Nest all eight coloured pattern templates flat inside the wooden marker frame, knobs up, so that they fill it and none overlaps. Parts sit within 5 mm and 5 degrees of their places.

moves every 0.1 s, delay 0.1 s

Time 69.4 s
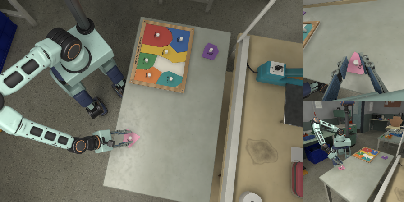C578 R469776259567572515521500402039e370663281

R501520498
R501518499
R500512500
R500506500
hold
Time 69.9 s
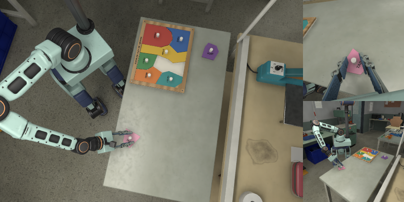C578 R470784258567572515521500402039e370669277

R500500500
R499500500500500500461
hold
R500500500
hold
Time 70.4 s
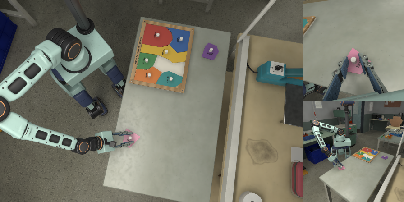C578 R469784258567572515521500402024e370669277

hold
hold
hold
hold
R501494501
R503487502500501500500
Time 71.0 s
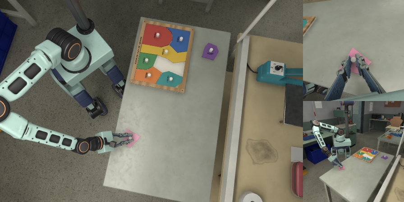C578 R470784258567572515521500402017e370669277

R510480507500504500500
R520476513500506500500
R531478520500509500500
R538484526500512500500
R540492530500513500500
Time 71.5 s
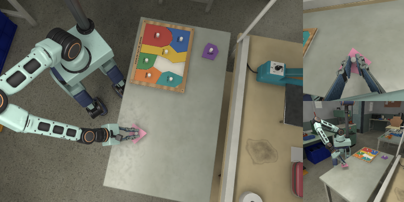C578 R483773267568573504507500400017e377658280

R539498532500513499500
R539500533500513499500e532507484
R537500533500514500500e541507484
R536500535500514500500e549510484
R534500536500514500500e554515484
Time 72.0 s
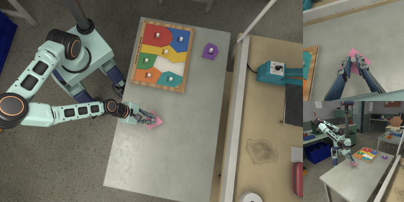C578 R504772285567573487481500402017e397661272

R533500537500515500500e563518487
R531500538500515500500
R529499540499515500500
R528499541499515500500
R526500542500515499500
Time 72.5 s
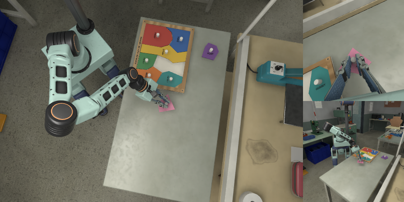C578 R520772305561573470456500410017e428669270

R524500544500515499500
R522499546500515500500
R520499547500515500500e566522541
R518499548500514500500e558523544
R515500549500514500500
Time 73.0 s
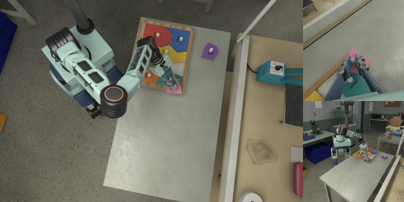C578 R533772332549573452430500428017e473683291

R513501550500515500500
R511503549500514500500e540508560
R507510542500511499500e530501557
R505515533500508499500e520498546
R503515519501505500500e511502528
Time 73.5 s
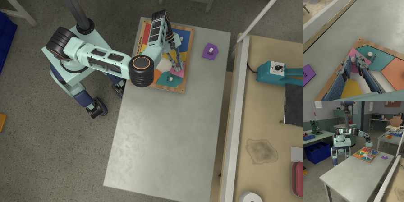C578 R538776355536572441415499447017e493687321

R501511508
R500506501
hold
hold
R501501500
R502501499
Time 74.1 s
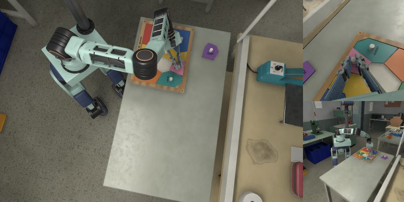C578 R538780357535573441414499449017e494688323

R501502499
R500502500
R500504500
R500505500
R500505500
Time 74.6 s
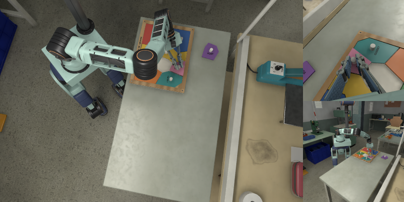C578 R539781357535573441414499449017e494689324

R500505500
R500504500
R501503499
R501502499
hold
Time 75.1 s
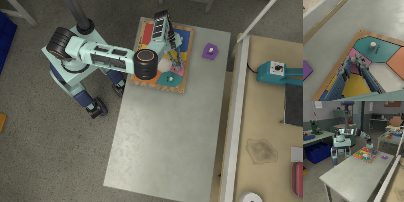C578 R539783357535573441414499449017e495690324

hold
R501500500500500500511
hold
hold
hold
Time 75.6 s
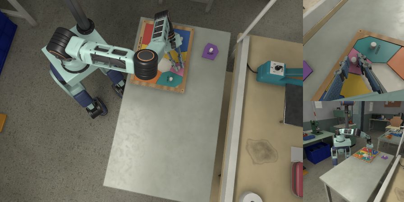C578 R539783357535573441414499449028e495691324

R500497500500500500511
R499492500
R501485500500499500500
R503479502500497500500
R507479504500493500500
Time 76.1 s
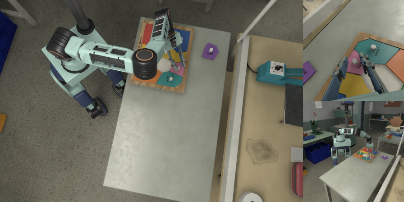C578 R540777357536573442415500447039e494686323

R513485507499488500500
R518492509499484500500
R520498511500482500500
R521500511500481499500
R521501511500481499500e496498490
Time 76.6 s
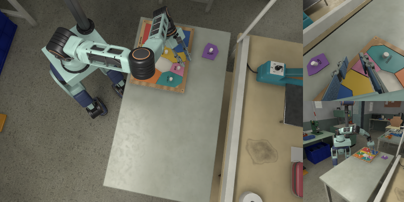C578 R549773362552572454435499424039e491681321

R520501511500481500500e495499488
R521500512500481500500
R521500512500481499500
R520500512500481499500
R520500511500481499500
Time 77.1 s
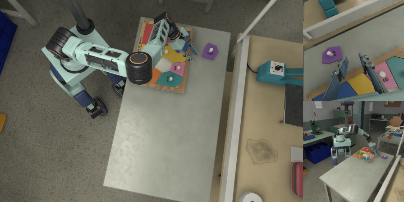C578 R561773369565572475466499406039e489679315

R521500510500481499500
R520500511500481499500
R520500512501481499500
R520500512501481499500
R520501511501481500500
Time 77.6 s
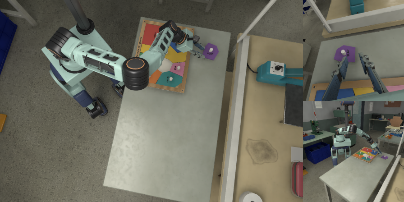C578 R571773375571571497497499400039e486679311

R520501512500481500500
R520500512500481499500
R519501511501481499500
R518503510501482500500
R516504509501485500500
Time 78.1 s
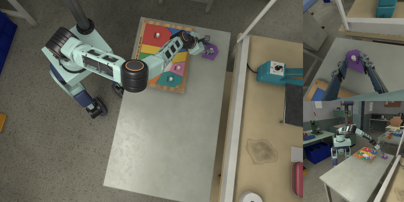C578 R581774381568570523533499406039e485678309

R511504507501490499500
R506503504500495499500
R502502501500498500500
hold
hold
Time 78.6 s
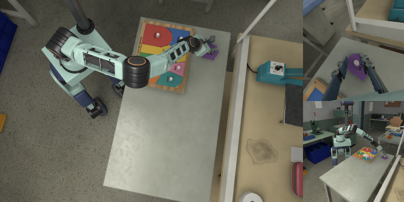C578 R586776383564570532545499411039e487678312

R501503499
R502507499
R503514499
R503519498
R502518498
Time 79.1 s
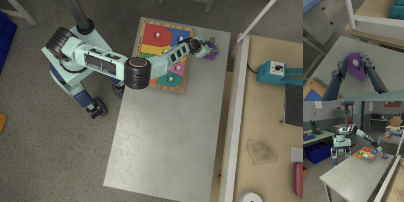C578 R586780383564570532545499411039e488681312

R500512499
R500506500
R500502500
hold
R500499500500500500461
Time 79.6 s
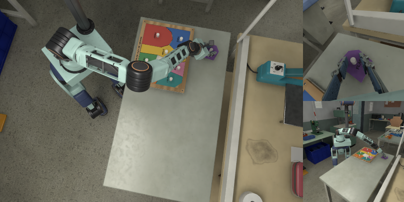C578 R587785382564570532545499411039e489686311

hold
R500500500
hold
hold
hold
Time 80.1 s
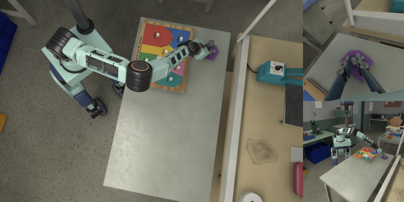C578 R587785382564570532545499411017e489686311

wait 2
R499494500
R498488500500501500500
R493480498500505500500
R487476497500509500500
R480478494500513500500
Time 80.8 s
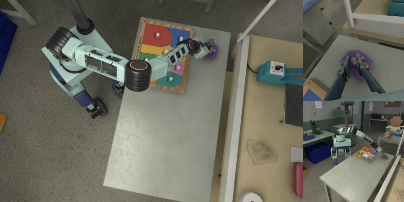C578 R585780382565570530542499409017e487683310

R476484493500516500500
R475491493500518500500
R474497493500519500500
R473501492500519500500
R473501492499519500500
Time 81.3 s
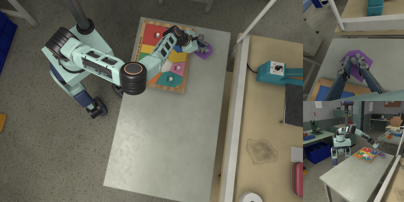C578 R573772379571569509513499401017e484679307

R473501493499519501500e508504512
R473501493500519501500
R473501492500519500500
R472501493500519500500
R472502493499519501500
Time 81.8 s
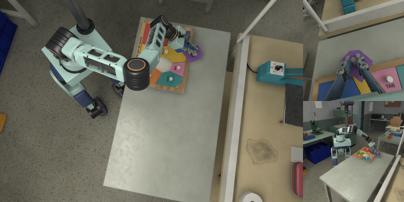C578 R556772374570569482475500403017e488681313

R473502493499519501500
R473501493500519501500
R472501493500519500500
R472501493500519500500
R473501494499519501500e507503517
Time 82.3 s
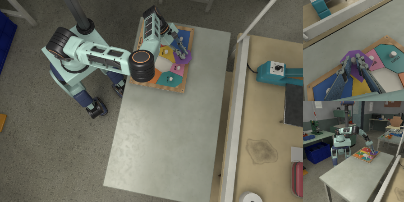C578 R541772370559570459443500418017e493684322

R472501493499520501500e506493523
R472501493500520500500e503484524
R473502494500519500500e502486521
R473504493500519501500e502490520
R475510494500517501500e502491522
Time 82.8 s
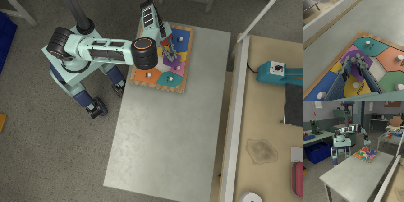C578 R526773366541570441418500443017e494678333

R478516495500515501500e503498519
R486516497500510500500e503505510
R493512498501505500500
R497506499
hold
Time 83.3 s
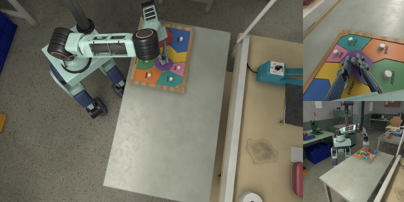C578 R518779364528570434408500460017e496679339

hold
R500502500
R500503500
R500504500
R500505500
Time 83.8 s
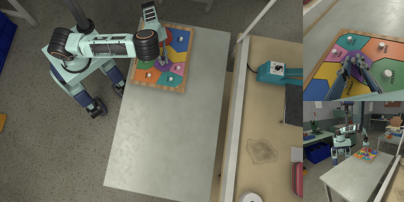C578 R518780364528570434408499460017e496680339

R500505500
R500505500
R500504500
R501503500
hold
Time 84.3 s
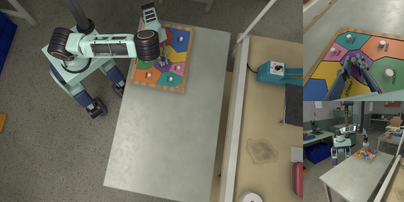C578 R518783364528570434408499460017e496682339

hold
R500501500500500500500
hold
R500501500500500500511
hold
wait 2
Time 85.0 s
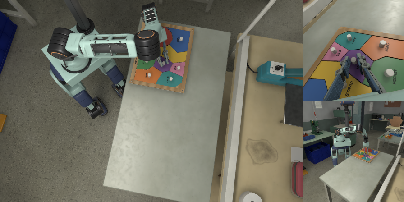C578 R518783364528570434408499461028e496682340

R499499500500500500511
R500493500
R500485500
R499476501
R497470505500500500540e491469505
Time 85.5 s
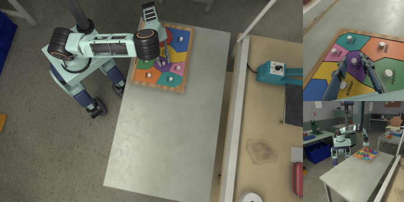C578 R518780364528570434408499460039e496680339

R494467512500500500540e489464515
R491466520500500500540e487464522
R490467524500501501540e484464529
R490470524500501500540e484469527
R492478519500500500500
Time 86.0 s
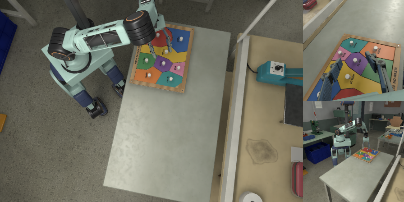C578 R514761373527570434408499461091e487658350

R495487512
R498495505
hold
hold
hold
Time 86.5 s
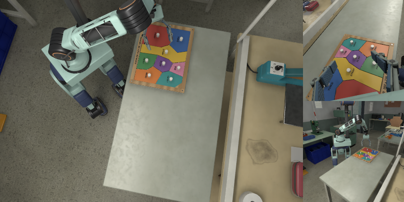C578 R512756378527570434408499461110e486656352

hold
hold
hold
hold
hold
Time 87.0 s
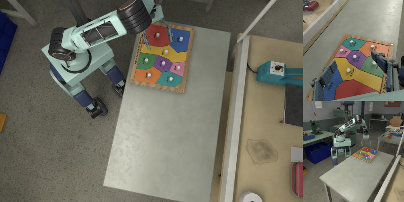C578 R512756378527570434408499461110e486656352

hold
hold
hold
hold
hold
